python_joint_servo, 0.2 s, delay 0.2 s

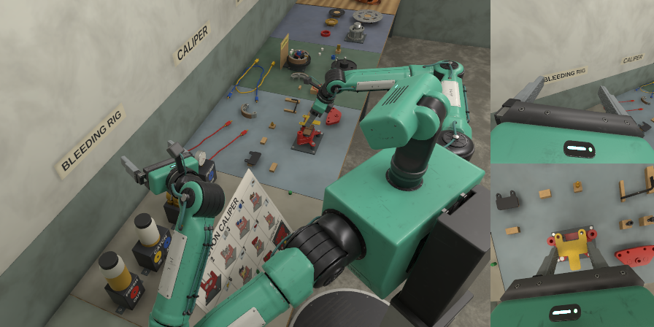R joints 90 59 -94 108 -99 66 22, 620 -275 124, 33 19 -93, 50 -87 0, 59. L joints 8 74 45 142 58 -76 -150, 444 437 499, 99 9 -7, 7 -97 -22, 110. Torso joints 631. Base. Camera -224 613 1099, 59 -39 -71, -60 -80 -6
right.servo_j([1.574, 1.028, -1.633, 1.892, -1.729, 1.151, 0.376])
right.gripper.move(0.059)
left.servo_j([0.145, 1.299, 0.791, 2.470, 1.004, -1.333, -2.611])
left.gripper.move(0.110)
torso.move(0.631)
base.move(0.000, 0.000, 0.000)

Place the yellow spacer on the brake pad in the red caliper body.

right.servo_j([1.563, 1.028, -1.635, 1.890, -1.737, 1.141, 0.375])
right.gripper.move(0.049)
